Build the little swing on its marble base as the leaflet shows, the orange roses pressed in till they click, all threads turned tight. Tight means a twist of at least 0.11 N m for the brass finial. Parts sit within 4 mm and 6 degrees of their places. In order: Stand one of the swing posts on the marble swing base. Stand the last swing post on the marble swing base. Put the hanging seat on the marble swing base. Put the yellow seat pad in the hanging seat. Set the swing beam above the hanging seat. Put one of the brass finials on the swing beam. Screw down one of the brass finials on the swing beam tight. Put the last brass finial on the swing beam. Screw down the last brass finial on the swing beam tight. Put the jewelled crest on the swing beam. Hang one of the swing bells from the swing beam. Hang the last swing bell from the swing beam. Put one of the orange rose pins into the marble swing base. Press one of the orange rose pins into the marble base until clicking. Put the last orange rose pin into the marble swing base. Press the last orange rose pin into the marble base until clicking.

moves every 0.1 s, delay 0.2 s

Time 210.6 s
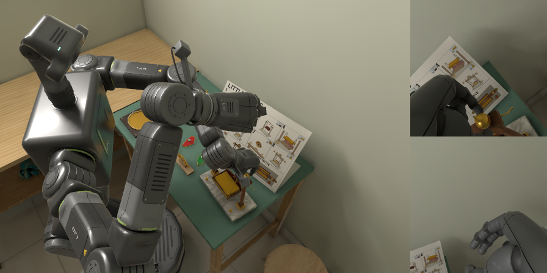C550 R520619366521582554598480492022t515528625i524565626m507565625r490540566l478539560e463634286 L534714384503600502416504446011t517471624i515436625m507455568r490458560l479459555e480661443

Lt497486496r500500501
Lt497485496i503516495
Li503516495
Lt499484495i504516494
Lt500483496m500500501
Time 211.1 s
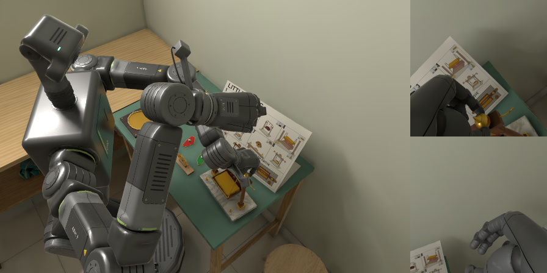C550 R520618366521582554598480492022t515528625i524565626m507565625r490540566l478539560e463634286 L534714384503600502416504445007t513469624i517438626m507455569r490458561l478459556e480661443

Lt500482496i502517494
Lt502482497i501517495
Lt503482497
Lt497497500i503503500
Lt496500500i503500500
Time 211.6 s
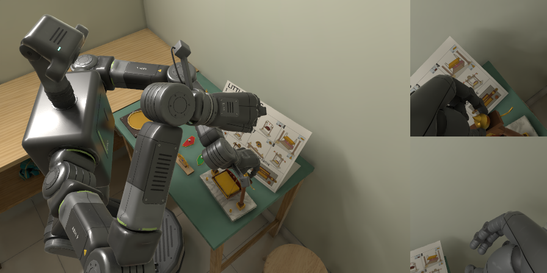C550 R520618366521582554598480492022t515528625i524565626m507565625r490540566l478539560e463634286 L534714384503600502416504445002t506465624i525441626m507455570r490458561l478459556e480661443

Lt496502500i503498500
Lt500504500i501497499
Lt506507500i495494500
Lt512508500i489493500
Lt514506500i487495500
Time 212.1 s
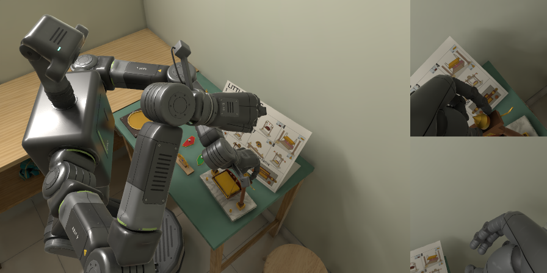C550 R520619366521582554598480492022t515528625i524565626m507565625r490540566l478539560e463634286 L534714384503600502416504445004t502467624i529440625m507455570r490458561l478459556e480661443

Lt510500499i491500499
Lt505492498i496508498
Lt502485497i501515497
Lt501484496i502517496
Lt498485496
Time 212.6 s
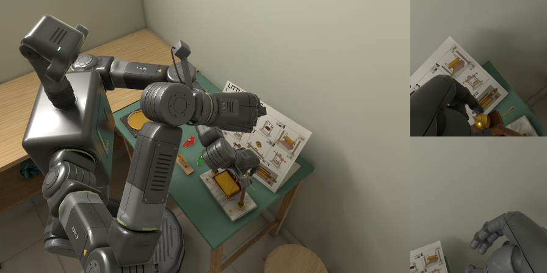C550 R520619366521582554598480492022t515528625i524565626m507565625r490540566l478539560e463634286 L534714384503600502416504445008t517469624i515437625m507455570r490458561l478459556e480661443

Lt497485496i503516495
Li504516495
Lt498484495
Lt499483495i504517494
Lt500482496i503517494
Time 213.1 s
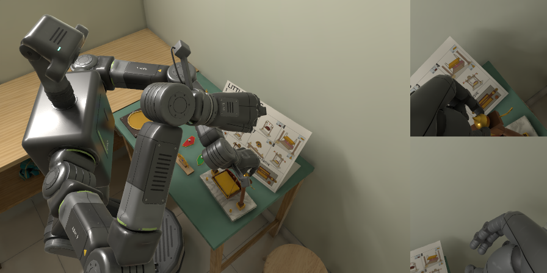C550 R520619366521582554598480492022t515528625i524565626m507565625r490540566l478539560e463634286 L534714384503600502416504445006t512469624i518439626m507455570r490458561l478459556e480661443

Lt501482496
Lt503482497i500517495
hold
Lt497499500i503501500
Lt496502500i504498499
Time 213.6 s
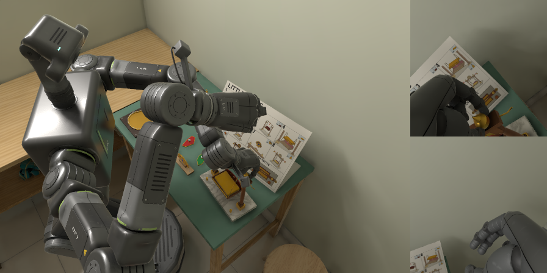C550 R520619366521582554598480492022t515528625i524565626m507565625r490540566l478539560e463634286 L534714384503600502416504445000t505464624i526442626m507455570r490458561l478459556e480661443

Lt498504500i503497499
Lt503506500i498495500
Lt509508500i491493500
Lt514507500i487494500
Lt512503500i489498500
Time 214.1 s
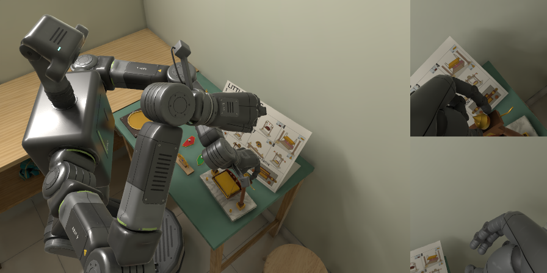C550 R520619366521582554598480492022t515528625i524565626m507565625r490540566l478539560e463634286 L534714384503600502416504445006t503468624i528439625m507455570r490458561l478459556e480661443

Lt507496499i494504499
Lt503488498i499512498
Lt501483496i502517496
Lt498485496i503516496
Lt497485496i503516495
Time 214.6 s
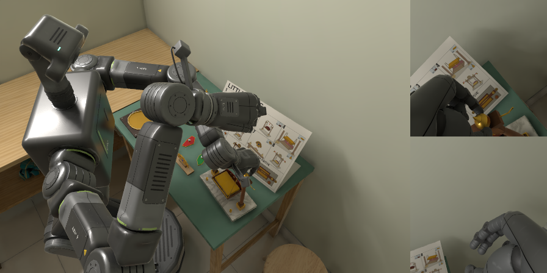C550 R520619366521582554598480492022t515528625i524565626m507565625r490540566l478539560e463634286 L534714384503600502416504445008t516470624i515437625m507455570r490458561l478459556e480661443

Li503516495
Lt498484496i503516495
Lt498483495i504517494
Lt499482495
Lt500482496i503517494
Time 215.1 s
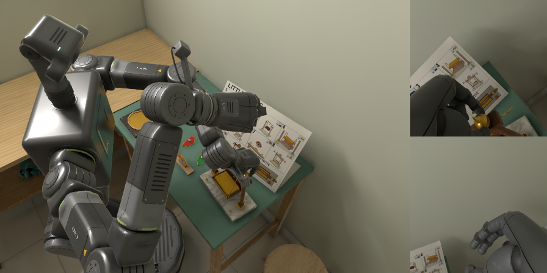C550 R520619366521582554598480492022t515528625i524565626m507565625r490540566l478539560e463634286 L534714384503600502416504445007t512469624i518438626m507455570r490458561l478459556e480661443

Lt502482497i501517495
Lt503482497i499517495
Lt497498500i502502500
Lt497502500i504499500
Lt497503500i504498499
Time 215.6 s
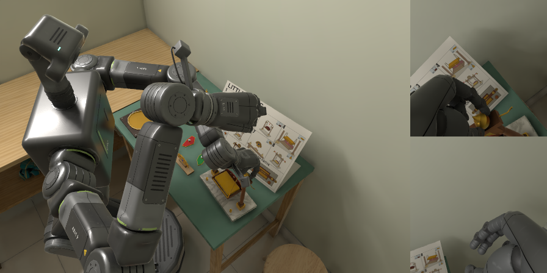C550 R520618366521582554598480492022t515528625i524565626m507565625r490540566l478539560e463634286 L534714384503600502416504445000t504463624i526443626m507455570r490458561l478459556e480661443

Lt500504500i500496499
Lt507507500i494493500
Lt513507500i488493500
Lt514505500i487495500
Lt510499499i492502499
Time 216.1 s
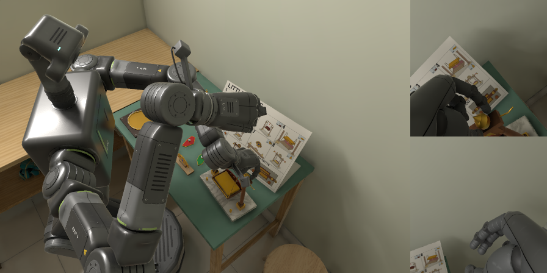C550 R520619366521582554598480492022t515528625i524565626m507565625r490540566l478539560e463634286 L534714384503600502416504445010t508471624i524435625m507455570r490458561l478459556e480661443

Lt505491498i498510498
Lt501485497i501516497
Lt497485496i502516496
Lt497485496i502516496
Lt497485496i503516495
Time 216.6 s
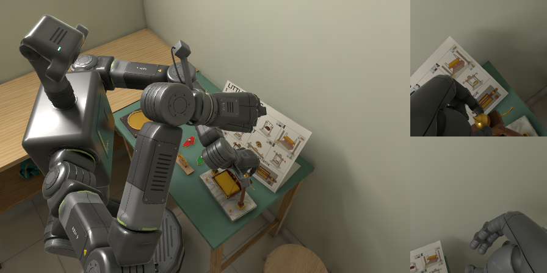C550 R520618366521582554598480492022t515528625i524565626m507565625r490540566l478539560e463634286 L534714384503600502416504446007t516469624i515438625m507455570r490458561l478459556e480661443

Lt498484496i504516495
Lt498483496
Li504517494
Lt500482495i503517494
Lt501482496
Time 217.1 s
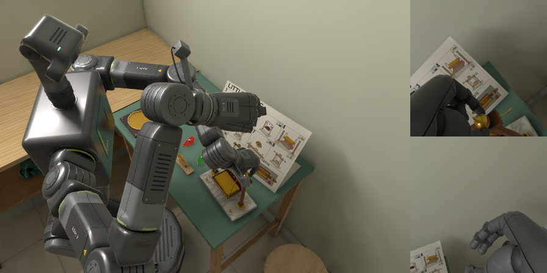C550 R520618366521582554598480492022t515528625i524565626m507565625r490540566l478539560e463634286 L534714384503600502416504445006t511468624i519438626m507455570r490458561l478459556e480661443

Lt503482496i500517494
Lt497497500i503503500
Lt496500500i504501500
Lt495502500i504499500
Lt498503500i502498500
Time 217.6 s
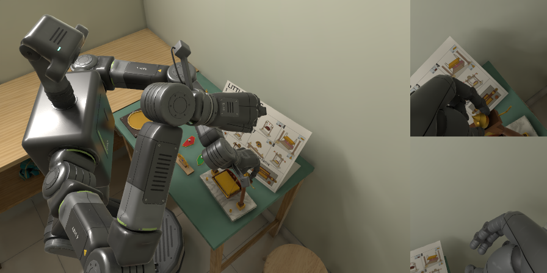C550 R520619366521582554598480492022t515528625i524565626m507565625r490540566l478539560e463634286 L534714384503600502416504445001t504464624i527442626m507455570r490458561l478459556e480661443

Lt504506500i497494500
Lt511507500i490493500
Lt514506500i486494500
Lt511502500i489499500
Lt506495499i495506499
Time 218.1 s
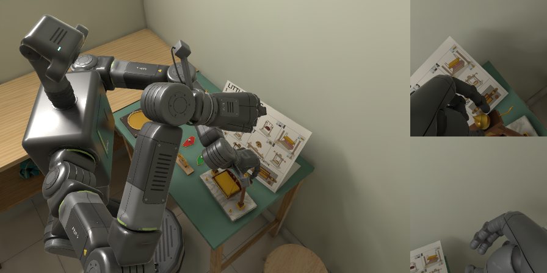C550 R520619366521582554598480492022t515528625i524565626m507565625r490540566l478539560e463634286 L534714384503600502416504445010t508471624i523435626m507455570r490458561l478459556e480661443

Lt503487497i501514497
Lt501483496i502517496
Lt497485496i502516495
Li503516495
Lt497485496
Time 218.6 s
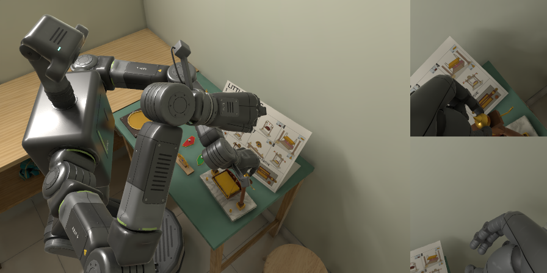C550 R520618366521582554598480492022t515528625i524565626m507565625r490540566l478539560e463634286 L534714384503600502416504445007t516469624i515438626m507455570r490458561l478459556e480661443

Lt498484495i504516494
Lt499483495i504516494
Lt500482496i503517495
Li502516495
Lt503482497i500517495
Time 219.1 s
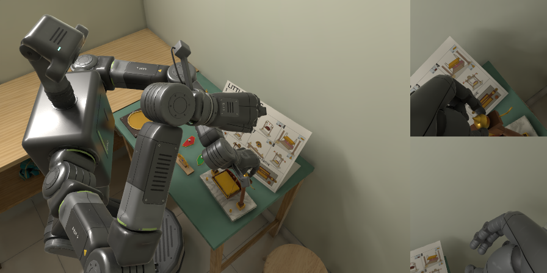C550 R520619366521582554598480492022t515528625i524565626m507565625r490540566l478539560e463634286 L534714384503600502416504445005t509468624i521440626m507455570r490458561l478459556e480661443

hold
Lt497498500i503502499
Lt496502500i504499499
Lt497503500i504498499
Lt501505500i499495500
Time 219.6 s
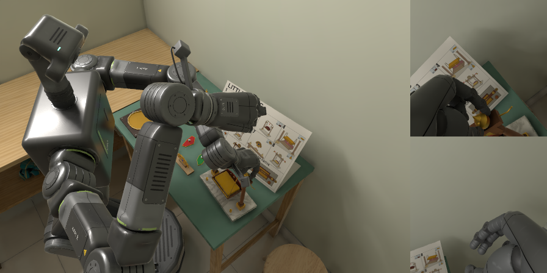C550 R520618366521582554598480492022t515528625i524565626m507565625r490540566l478539560e463634286 L534714384503600502416504445000t503464624i527442626m507455570r490458561l478459556e480661443

Lt508507500i492493500
Lt514507500i487493500
Lt514505500i488496500
Lt508498499i493503500
Lt503489498i498511498
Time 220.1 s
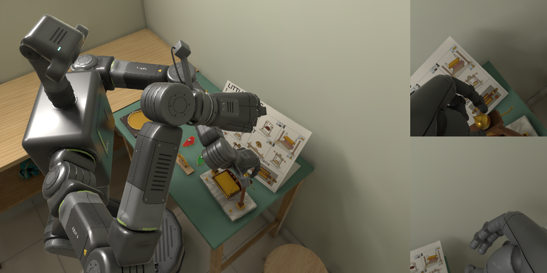C550 R520619366521582554598480492022t515528625i524565626m507565625r490540566l478539560e463634286 L534714384503600502416504445013t514473624i518434625m507455570r490458561l478459556e480661443

Lt501483496i502517496
Lt497484496i503517495
hold
Lt497485496i503516495
Lt498484496i503516495
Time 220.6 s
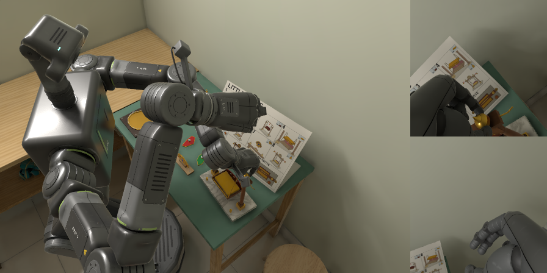C550 R520619366521582554598480492022t515528625i524565626m507565625r490540566l478539560e463634286 L534714384503600502416504445007t516469624i516438625m507455570r490458561l478459556e480661443

Lt499483496i504516495
Li504517495
Lt501482496
Lt502482496i501517494
Li499517494
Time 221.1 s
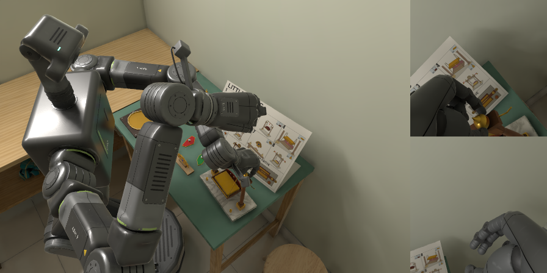C550 R520618366521582554598480492022t515528625i524565626m507565625r490540566l478539560e463634286 L534714384503600502416504445005t509467624i522440626m507455570r490458561l478459556e480661443

Lt498497500i503503500
Lt497501500i503500500
Lt496503500i503498500
Lt499504500i501496499
Lt505506500i495494500
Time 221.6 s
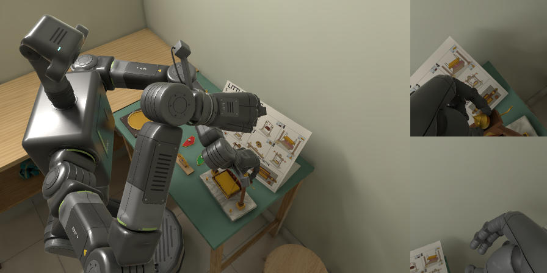C550 R520618366521582554598480492022t515528625i524565626m507565625r490540566l478539560e463634286 L534714384503600502416504445001t503465624i529442626m507455570r490458561l478459556e480661443

Lt512507500i489493500
Lt514506500i486495500
Lt510501500i490500500
Lt505493499i496508499
Lt502485497i501515497
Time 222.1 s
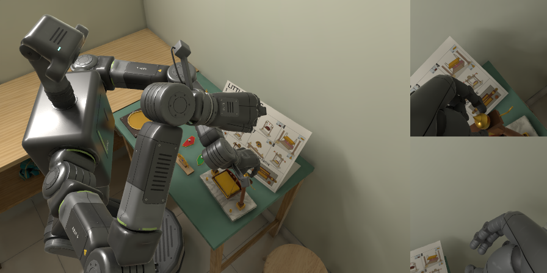C550 R520619366521582554598480492022t515528625i524565626m507565625r490540566l478539560e463634286 L534714384503600502416504445013t515473624i516434625m507455570r490458561l478459556e480661443

Lt501483496i503517496
Lt498485496i503516495
Lt497485496
Li503516494
Lt498483495i504516494
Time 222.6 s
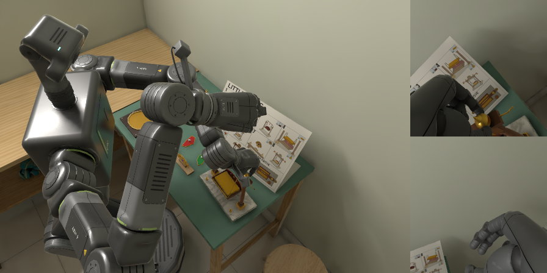C550 R520618366521582554598480492022t515528625i524565626m507565625r490540566l478539560e463634286 L534714384503600502416504445007t516469624i516438626m507455570r490458561l478459556e480661443

Lt498482495i504516494
Li503517495
Lt500481496i501517495
Li500517495
Lt504482497
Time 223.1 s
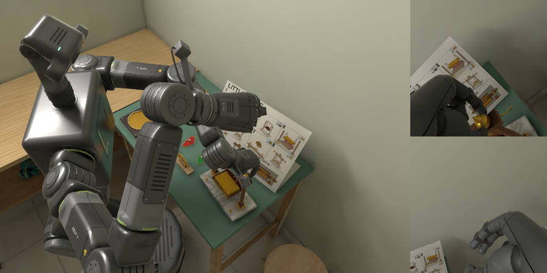C550 R520619366521582554598480492022t515528625i524565626m507565625r490540566l478539560e463634286 L534714384503600502416504445003t507466624i523440626m507455570r490458561l478459556e480661443

Lt497499500i504501499
Lt495502500i504499499
Lt497503500i503497500
Lt502506500i497495500
Lt510507500i491493500
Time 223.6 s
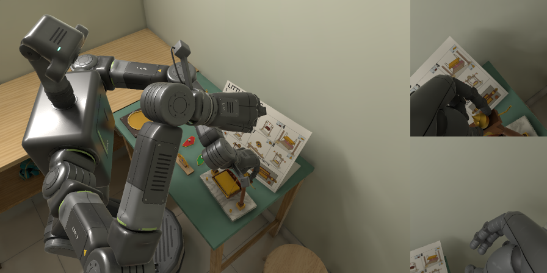C550 R520619366521582554598480492022t515528625i524565626m507565625r490540566l478539560e463634286 L534714384503600502416504445001t502465624i529442625m507455570r490458561l478459556e480661443

Lt514507500i486494500
Lt512503500i489497500
Lt507496499i494504499
Lt503488497i500513497
Lt501483496i502517496
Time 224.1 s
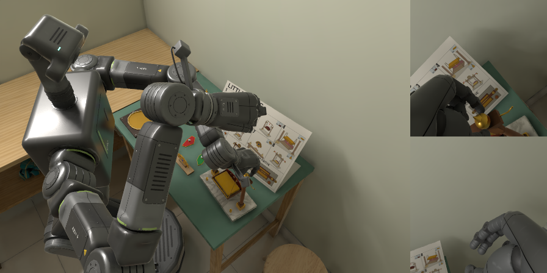C550 R520619366521582554598480492022t515528625i524565626m507565625r490540566l478539560e463634286 L534714384503600502416504445011t516472624i515435625m507455570r490458561l478459556e480661443

Lt498485496i503516496
hold
Lt497485496i503516495
Lt498484496i504516495
Li504516494
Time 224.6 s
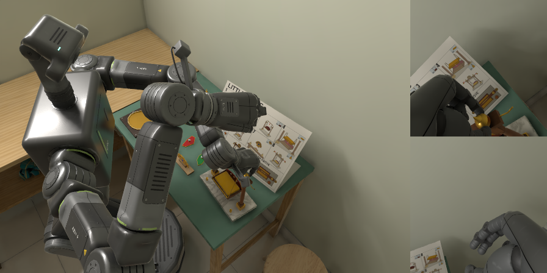C550 R520619366521582554598480492022t515528625i524565626m507565625r490540566l478539560e463634286 L534714384503600502416504445007t514469624i516438626m507455570r490458561l478459556e480661443

Lt499482495
Lt501482496i502517494
Lt502482496
Lt504482497i499517495
Lt498498500i502502500
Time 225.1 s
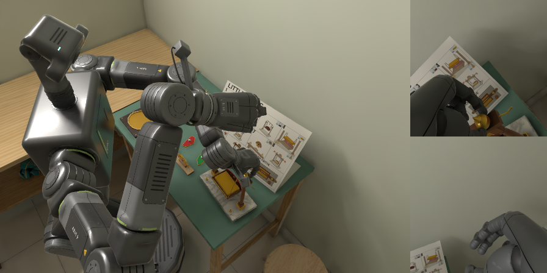C550 R520619366521582554598480492022t515528625i524565626m507565625r490540566l478539560e463634286 L534714384503600502416504445003t507466624i524441625m507455570r490458561l478459556e480661443

Lt496502500i503499500
Lt496503500i503498500
Lt500504500i500496500
Lt507507500i494494500
Lt513507500i488494500
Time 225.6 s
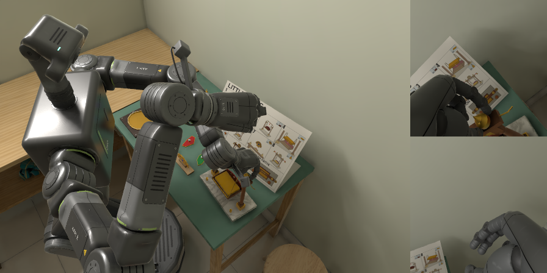C550 R520619366521582554598480492022t515528625i524565626m507565625r490540566l478539560e463634286 L534714384503600502416504445004t501466624i529440626m507455570r490458561l478459556e480661443

Lt514505500i487496500
Lt509499499i492501499
Lt504491498i497509498
Lt501484496i501516496
Lt498484497i503517496
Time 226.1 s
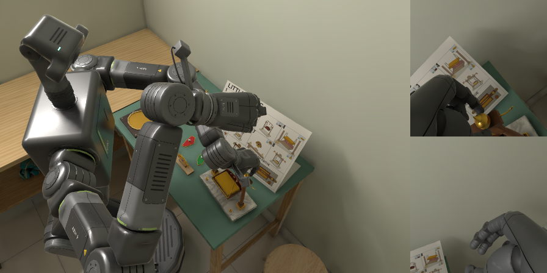C550 R520619366521582554598480492022t515528625i524565626m507565625r490540566l478539560e463634286 L534714384503600502416504445011t516471624i516435625m507455570r490458561l478459556e480661443

Lt497485496
Li503516495
Lt499484495i503516494
Lt499484495
Lt500483495i504516494
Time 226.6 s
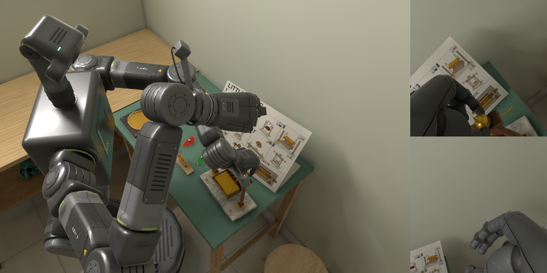C550 R520619366521582554598480492022t515528625i524565626m507565625r490540566l478539560e463634286 L534714384503600502416504445007t512469624i517438626m507455570r490458561l478459556e480661443

Lt501482496i503516495
Lt503481497i502516495
Lt503482497i499516495
Lt497498500i502503500
Lt497501500i503501500
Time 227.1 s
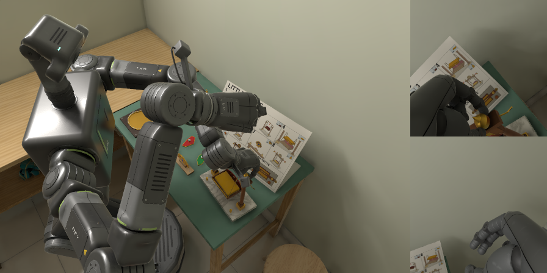C550 R520618366521582554598480492022t515528625i524565626m507565625r490540566l478539560e463634286 L534714384503600502416504445001t506465624i525441626m507455570r490458561l478459556e480661443

Lt496503500i504499499
Lt499503500i502498499
Lt504506500i497494500
Lt511507500i490493500
Lt514506500i486494500
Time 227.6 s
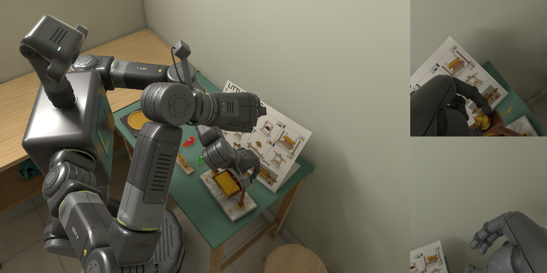C550 R520619366521582554598480492022t515528625i524565626m507565625r490540566l478539560e463634286 L534714384503600502416504445005t502467624i529440625m507455570r490458561l478459556e480661443

Lt511502500i489499500
Lt506494499i495506499
Lt503486497i501514497
Lt501483496i503517496
Lt498485496i503516496
